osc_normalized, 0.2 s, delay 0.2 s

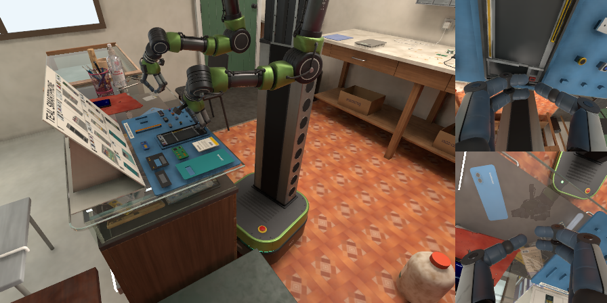R 362 -370 52, 0 0 -100, -36 93 0, 11, tips 0 -15 130, 12 14 130, -12 14 130. L 372 -42 17, -19 -11 -98, -6 -99 12, 7, tips 0 14 130, 12 -13 132, -12 -9 130. Base. Camera 862 657 501, -54 -60 -59, -73 69 -3

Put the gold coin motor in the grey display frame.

[0.057, 0.299, -0.003, -0.018, -0.024, 0.272, 0.83, 0.000, 0.000, 0.000, 0.000, 0.000, 0.000, 0.000, 0.000, 0.000, 0.124, 0.246, 0.044, 0.033, -0.046, 0.112, 0.87, 0.000, 0.000, 0.000, 0.000, 0.009, -0.007, 0.000, -0.006, 0.006, 0.000, 0.000, 0.000]
